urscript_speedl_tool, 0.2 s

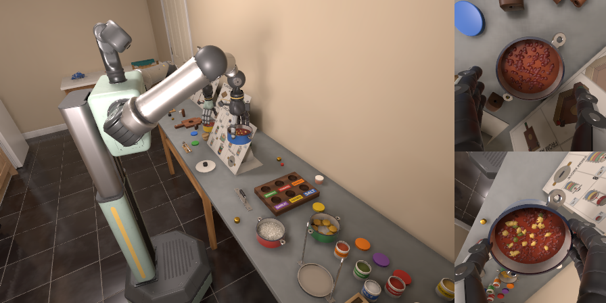R 15 543 1019, -1 100 0, 39 0 92, 113, tips 0 -65 146, 23 60 148, 0 66 147, -23 63 147. L -180 790 1685, 0 100 0, 45 0 89, 126, tips 0 76 145, 23 -74 147, 0 -74 147, -23 -74 147. Base. Camera 1665, -4 55 84, 100 7 0

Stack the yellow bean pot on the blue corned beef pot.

speedl(in_tool([0.000, 0.000, 0.000, 0.00, 0.00, 0.00]), a=5) # right
rq_move(56) # right
set_thumb([0.000, 0.000, 0.000]) # right
set_index([0.000, 0.000, 0.000]) # right
set_middle([0.000, 0.000, 0.000]) # right
set_ring([0.000, 0.000, 0.000]) # right
speedl(in_tool([0.035, -0.005, 0.080, 0.01, 0.00, 0.04]), a=5) # left
rq_move(0) # left
set_thumb([0.000, 0.000, 0.000]) # left
set_index([0.000, 0.000, 0.000]) # left
set_middle([0.000, 0.000, 0.000]) # left
set_ring([0.000, 0.000, 0.000]) # left
set_base([0.000, 0.000, 0.00])
